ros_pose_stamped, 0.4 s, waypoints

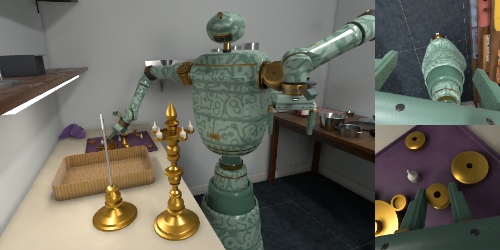R 281 -719 40, 41 -57 -71, -82 -58 0, 31. L 256 364 284, -1 0 -100, 57 -82 0, 110. Base. Camera 1003 593 523, -71 -64 -28, -66 75 -3
right_pose: {position: {x: 0.2813, y: -0.7193, z: 0.0396}, orientation: {x: 0.822, y: -0.425, z: 0.337, w: 0.174}}
right_gripper: {position: 0.0309}
left_pose: {position: {x: 0.2562, y: 0.3644, z: 0.2838}, orientation: {x: 0.954, y: 0.300, z: -0.005, w: 0.001}}
left_gripper: {position: 0.1100}
base: {forward: 0.0000, left: 0.0000, turn_left: 0.000}

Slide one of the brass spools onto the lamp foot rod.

right_pose: {position: {x: 0.3069, y: -0.6792, z: 0.1016}, orientation: {x: 0.833, y: -0.402, z: 0.343, w: 0.163}}
right_gripper: {position: 0.0001}
left_pose: {position: {x: 0.2562, y: 0.3647, z: 0.2839}, orientation: {x: 0.954, y: 0.300, z: -0.005, w: 0.001}}
